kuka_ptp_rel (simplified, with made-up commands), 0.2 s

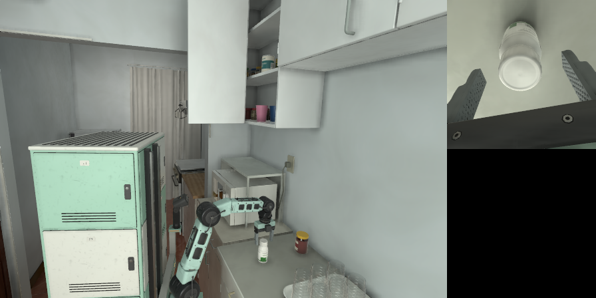R joints -33 14 -14 83 3 83 90, 658 53 126, 1 0 -100, 95 31 0, 87. Torso joints 569. Camera 317 -1113 860, 8 98 -17, 100 -8 2

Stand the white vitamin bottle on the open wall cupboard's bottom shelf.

PTP_REL {A1 0.58, A2 -1.15, A3 2.63, A4 2.08, A5 -3.73, A6 -3.07, A7 -17.57}
